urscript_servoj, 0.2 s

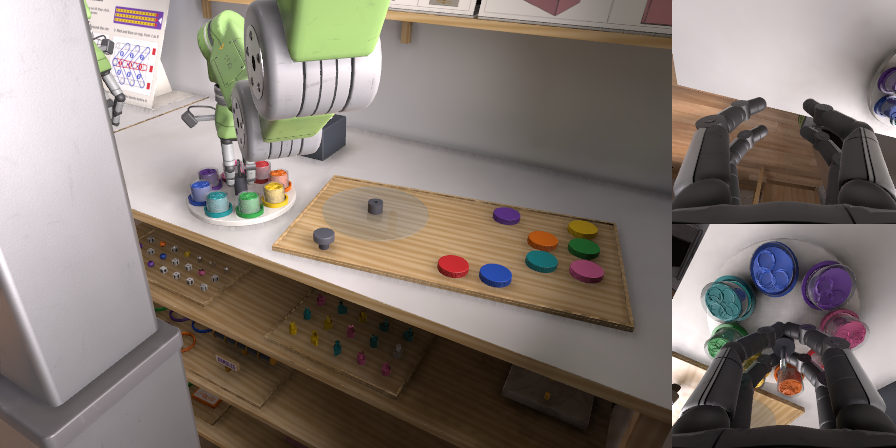R joints -51 31 11 61 134 129 140, 413 219 846, 0 0 -100, 70 71 0, 0, tips 19 -5 146, 18 6 146, -18 5 146, -18 -6 146. L joints 50 -27 87 51 57 -145 111, 328 496 934, 0 0 -100, 23 -97 0, 40, tips 18 28 147, 18 -28 147, -18 -28 146, -18 28 147. Torso joints 726. Base. Camera -256 -385 1277, 74 43 -52, 51 -86 1
servoj([-0.8938, 0.5357, 0.1925, 1.0667, 2.3395, 2.2461, 2.4390]) # right
rq_move(255) # right
set_thumb([0.019, -0.005, 0.146]) # right
set_index([0.018, 0.006, 0.146]) # right
set_middle([-0.018, 0.005, 0.146]) # right
set_ring([-0.018, -0.006, 0.146]) # right
servoj([0.8744, -0.4663, 1.5174, 0.8920, 1.0026, -2.5293, 1.9374]) # left
rq_move(174) # left
set_thumb([0.018, 0.028, 0.147]) # left
set_index([0.018, -0.028, 0.147]) # left
set_middle([-0.018, -0.028, 0.146]) # left
set_ring([-0.018, 0.028, 0.147]) # left
set_torso([0.726])
set_base([0.000, 0.000, 0.0000])

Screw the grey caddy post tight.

servoj([-0.8942, 0.5353, 0.1964, 1.0652, 2.3360, 2.2517, 2.4184]) # right
rq_move(201) # right
set_thumb([0.019, -0.024, 0.146]) # right
set_index([0.018, 0.024, 0.147]) # right
set_middle([-0.018, 0.024, 0.147]) # right
set_ring([-0.018, -0.024, 0.147]) # right
servoj([0.8746, -0.4685, 1.5186, 0.8936, 1.0029, -2.5296, 1.9375]) # left
set_thumb([0.018, 0.029, 0.147]) # left
set_index([0.018, -0.027, 0.147]) # left
set_ring([-0.018, 0.029, 0.147]) # left
set_base([0.000, 0.000, 0.0001])
